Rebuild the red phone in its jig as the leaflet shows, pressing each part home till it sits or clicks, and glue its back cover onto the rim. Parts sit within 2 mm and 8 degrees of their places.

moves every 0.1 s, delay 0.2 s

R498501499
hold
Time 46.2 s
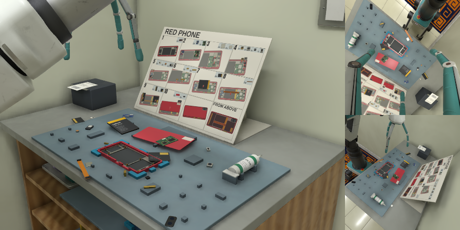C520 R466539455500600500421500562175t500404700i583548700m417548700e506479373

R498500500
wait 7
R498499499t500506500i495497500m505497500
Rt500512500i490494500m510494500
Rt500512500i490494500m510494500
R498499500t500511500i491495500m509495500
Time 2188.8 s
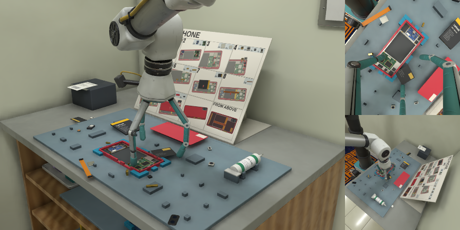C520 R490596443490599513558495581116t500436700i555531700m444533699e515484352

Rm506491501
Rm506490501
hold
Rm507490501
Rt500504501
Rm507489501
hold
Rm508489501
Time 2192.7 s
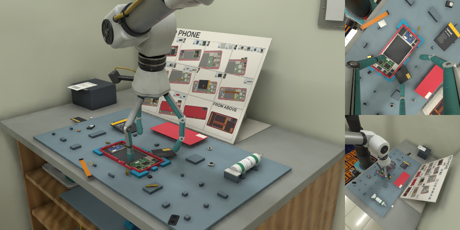C520 R488593445493598517558490581114t500436699i555531700m445532700e515483351

R495504502501500498500
R497505500501500498500
R497503499
hold
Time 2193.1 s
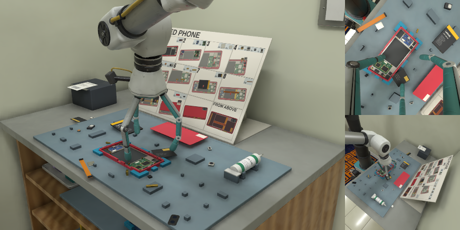C520 R486594446494598518558489581114t500436699i555531700m445532700e515484352

hold
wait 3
R499513500500500501500
R500523500499500502500
R500523500
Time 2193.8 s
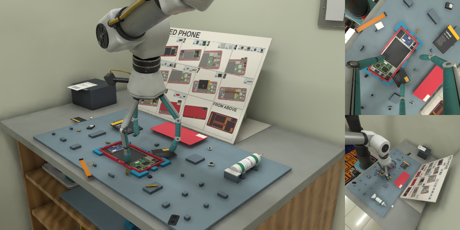C520 R486594446494598518558488581114t500436699i555531700m445532700e515485352

R499522498
Rm499502502
Rt500502501m499503502
Rt500503502m499503503
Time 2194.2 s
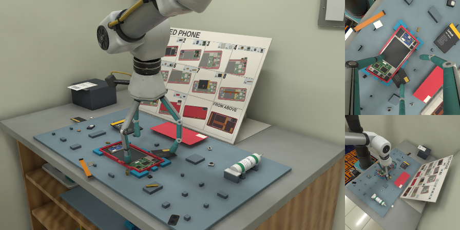C520 R487596447495598517558489580115t500434699i555531700m445530698e515486355

Rm498504503
hold
Rm498504504
Rt500504501m497504504
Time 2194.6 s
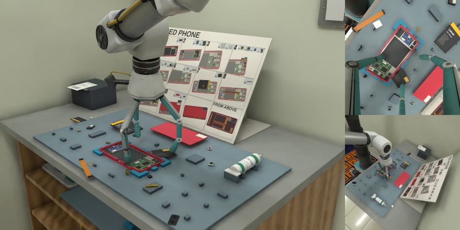C520 R487596447496599516559490580115t500434699i555531700m446531697e514486355

Rm497505504
hold
Rt500504502m496505504
Rt500505502
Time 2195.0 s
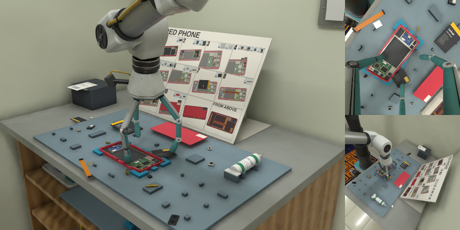C520 R487595447496599515559490580115t500435699i555531700m446531699e514486356

hold
R499522497t500505501m495506503
Rm495506502
hold
Rt500505501m494506502
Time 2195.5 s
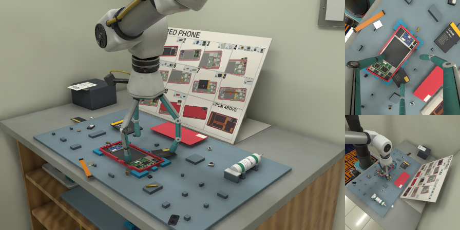C520 R487595447496599515559490580114t500435700i555531700m446531700e515486356

Rt500506501
Rm494507502
hold
Rm494507501
Rm493507501
hold
hold
hold
Rt500506501m492507502
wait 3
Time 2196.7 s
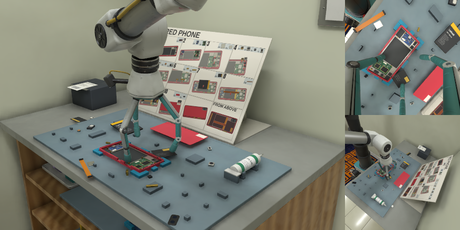C520 R486595446496599515559490580114t500436699i555531700m445532699e515486356

hold
Rm491507502
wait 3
Rm491508502
R500519497
R499513497503499503500m490508502
R499506497504499502500
R499500498504499501500m490507501e501496491
R500498498
R499498498t500502500m492503499
R497497499t500497499m504496499
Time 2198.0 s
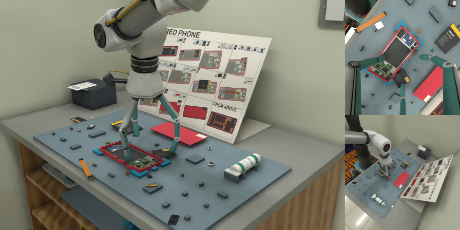C520 R486595446496599516558489581115t500439700i555531700m443536701e515486354

R496498499502500500500t500495499m508494499
R497499500m507495499
Rt500498500
hold
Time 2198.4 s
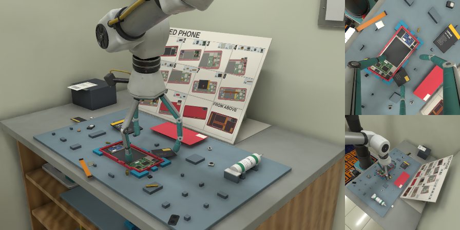C520 R486594446495598518558488581117t500438700i555531700m441535700e515485353

Rm501499500
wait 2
R495500503498495498500
R492500506496492497500
R491501507496492497500
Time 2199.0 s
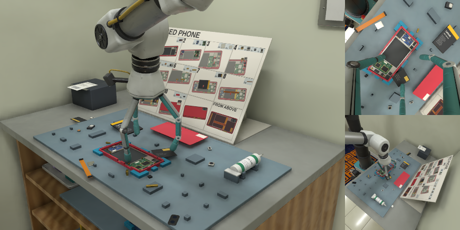C520 R486594446496598519558487580115t500436700i555531700m445532700e515485352

hold
hold
hold
hold
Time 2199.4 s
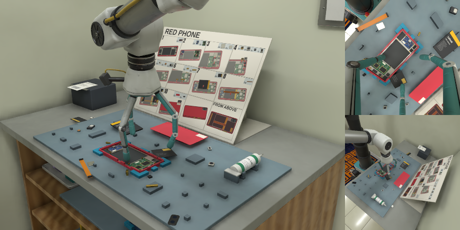C520 R484594448497599515551489585115t500436700i555531700m445532700e515485357

hold
R499506500500500501500
R499511500499499502500
R498512501499497502500
R497508502499494501500
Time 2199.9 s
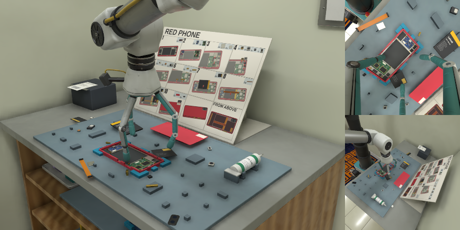C520 R484594448497599515551489585115t500436700i555531700m445532700e515485357

R496508501
R497507500500496501500m502502501
hold
Rm504503501
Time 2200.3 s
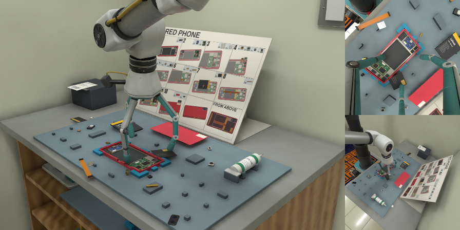C520 R484596448495599513548491587116t500436699i555531700m442530699e515485359

hold
Rm505502501
Rm505502502
hold
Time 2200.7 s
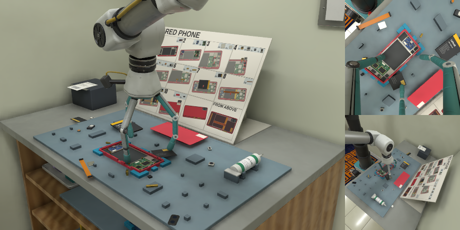C520 R484596448495599513547491588116t500436699i555531700m442532699e515485359

Rm505501502
hold
Rm505500501
R498508499
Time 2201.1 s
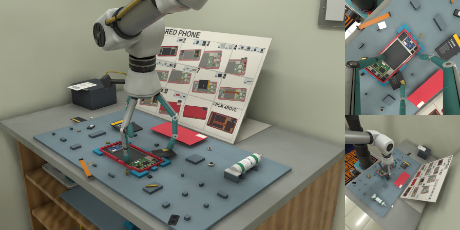C520 R484595448495599513547491588116t500436699i555531700m444533699e514485360

Rm505499501
Rt500501501
Rm504498501
Rt500502501
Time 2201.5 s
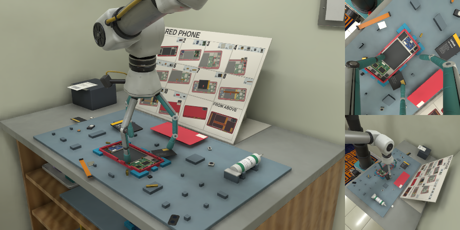C520 R484595448495599513547491588116t500435699i555531700m444534699e515485360

hold
R498507498501500502500
R499502497501502500500m504498502
R499497496502505499500m504497502
R499496497t500502500
R498497498502503500500
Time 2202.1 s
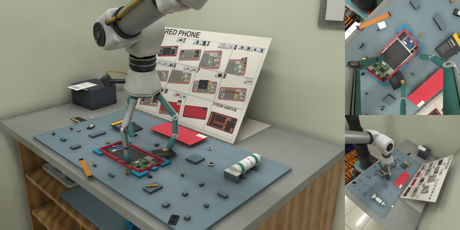C520 R484595448496599513548491587115t500436700i555531700m446534700e515485359

R498498499t500499500m499498500
Rt500499500m497501499
Rm497502499
Rt500499499
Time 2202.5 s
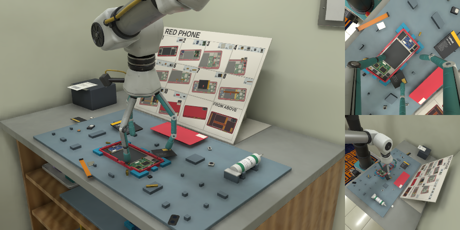C520 R484594448497599515551489585112t500437700i555531700m448530701e515485357

R498503500m499501499
R499508500499500501500
R498511500499499502500
R497509501499496502500
R496507501499494501500
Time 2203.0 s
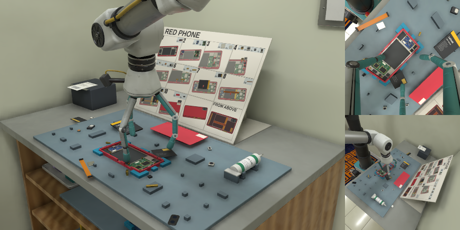C520 R484595448496599515551489585115t500436699i555531700m445532699e515486357

hold
R497507501500497501500t500500501m502501501
Rt500501501m503502502
R498507499
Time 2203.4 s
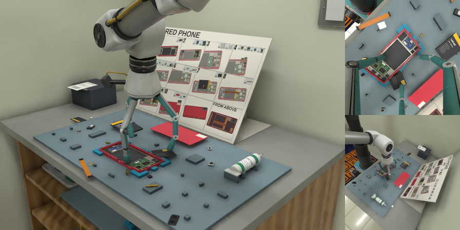C520 R484596448495599513547491588116t500436699i555531700m442531698e514486359

R498507499m504502502
hold
Rm504502501
Rm505501501
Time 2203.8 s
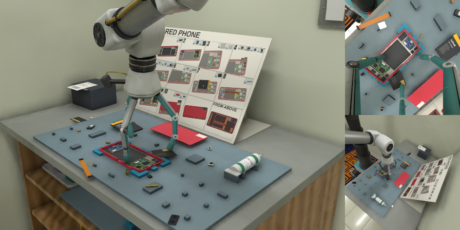C520 R484596448495599513547491588117t500435699i555531700m443532699e514486359

Rt500502501
hold
hold
Rt500503500
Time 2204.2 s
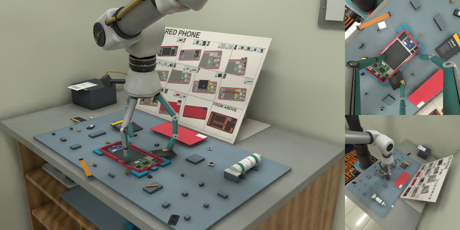C520 R484595448495599513547491588116t500435700i555531700m444533699e514486360

Rm505500502
hold
Rm505499502
Rt500503501
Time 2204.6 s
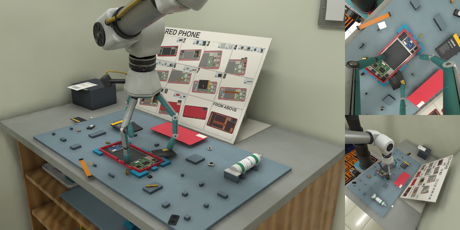C520 R484595448495599513547491588116t500435699i555531700m444533699e514486360

hold
R498505498501501501500t500504501e500500500
R499499497502504500500m505498501e501497495
R500497497503505499500t500504500
R499496498
R498497498t500498500m501498500
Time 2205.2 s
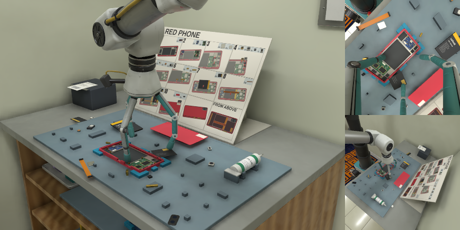C520 R484595448496599513549490587113t500438700i555531700m447534700e515485359

Rt500497500m497500499
Rm496500499
hold
R498501499m498501500
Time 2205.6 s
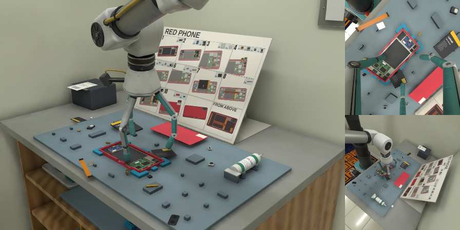C520 R485594448497599515551488585113t500437700i555531700m447531700e515485357

R498506499499500501500
R498510500499500502500
R498511501499497502500
R497508502499495502500
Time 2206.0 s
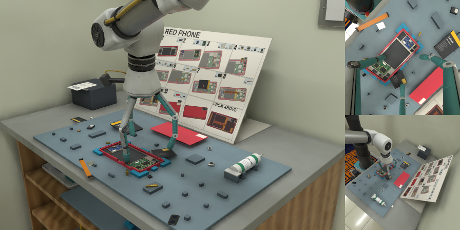C520 R484595448496599515551489585115t500437700i555531700m444532700e515485357

R496508501499494501500
Rm502502500
Rm504503501
hold
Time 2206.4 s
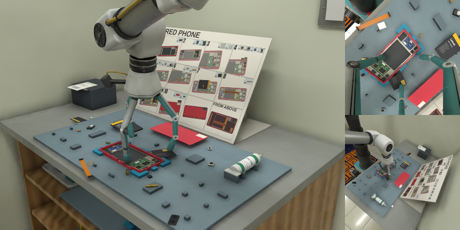C520 R484596448495599513548491587116t500436700i555531700m441530699e515485359

Rm506502501
Rm506502501
Rt500499500
Rm506501502
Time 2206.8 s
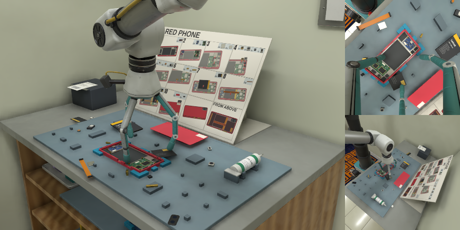C520 R484596448495599513547491588116t500436700i555531700m442532699e514485360

R498507499
Rm506500502
hold
hold
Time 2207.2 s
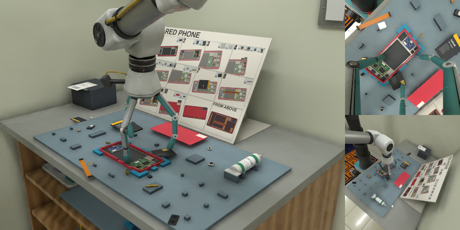C520 R484596448495599513547491588116t500436699i555531700m444533699e514485360

Rt500501500
hold
Rm505499502
Rm505498502
hold
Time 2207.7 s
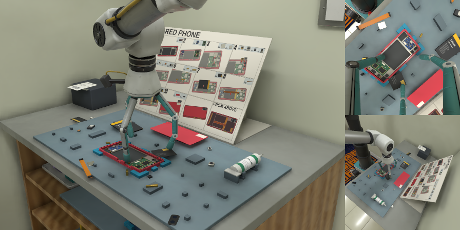C520 R484595448495599513547491588116t500435699i555531700m444534700e514485360

R498507498501500502500t500501501
R499502497502502501500m505497501
R500497496502505499500
R499496497502505499500
Rm502496500
R498498499m499499500
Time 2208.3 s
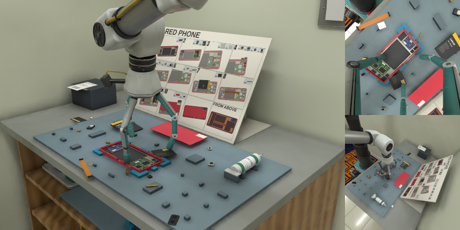C520 R484595448496599513549490587114t500436700i555531700m447534700e515485359

Rm497501499
Rm496502499
hold
R498503500
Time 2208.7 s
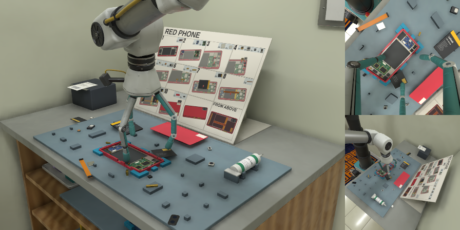C520 R484594448497599515552489585112t500436700i555531700m448531700e515485357

R499508500500500501500m499500500
R498510501499498502500
R497509501499495502500
R496508501499494502500
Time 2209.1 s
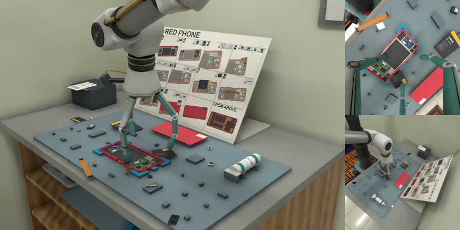C520 R484595448497599515552489585114t500436700i555531700m445532700e515486357

hold
R498507500500497501500t500499500m503502501
R498507500m504503501
Rm505503501
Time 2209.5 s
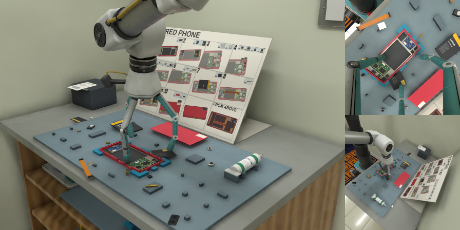C520 R484596448495599513548491587116t500436700i555531700m441530699e514485359

Rm505503501
Rm505503502
Rm505503502
Rm505503502
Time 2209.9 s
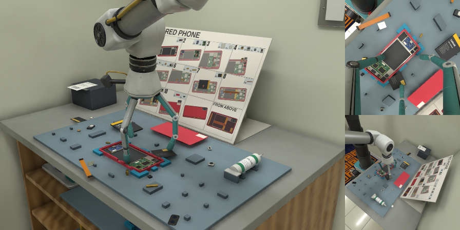C520 R484596448495599513547491588116t500435700i555531700m442531699e514485360

Rt500501500m505502501
hold
Rm505501501
Rm505500501
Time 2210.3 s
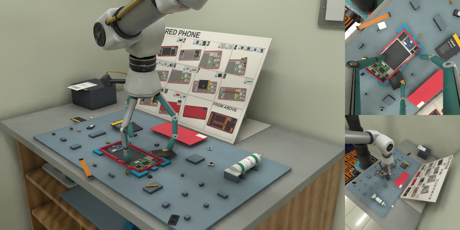C520 R484595448495599513547491588116t500435699i555531700m444534699e514485360

hold
Rm504499501
Rm504498501
hold
Rt500502501
R498505498501501501500m504497502
R499499497502504499500
R499496496502505499500
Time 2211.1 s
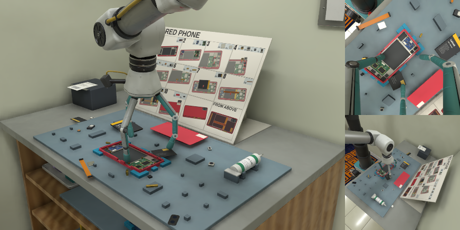C520 R484595448495599513547491588116t500435699i555531700m445534699e514485360

Rt500502500m502496501
Rm500497500
Rt500499500m498499499
Rm497501499
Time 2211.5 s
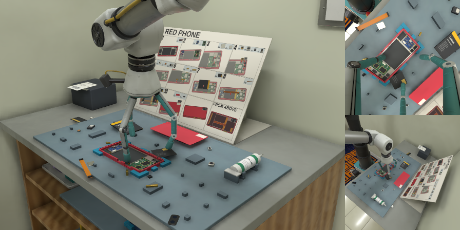C520 R484595448497599514551489586112t500437700i555531700m448531701e514486358

R499500500m497502499
hold
R499505500
R499509500500500501500e500500506
R498510501499497502500
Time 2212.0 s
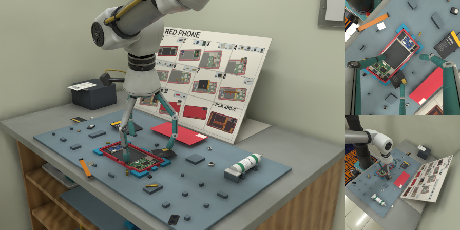C520 R484594448496599515551489585114t500436700i555531700m445532700e515485357

R497507502499495502500
R496507501
R497507500500497501500
Rm503502501
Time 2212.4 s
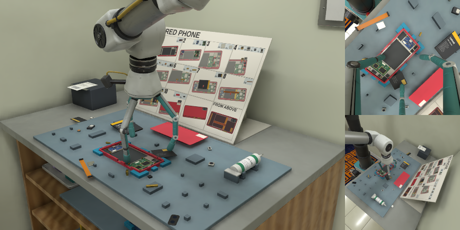C520 R484596448495599514549490586115t500436700i555531700m443531699e515485359

Rm504503501
Rt500500499
Rm505504501
hold
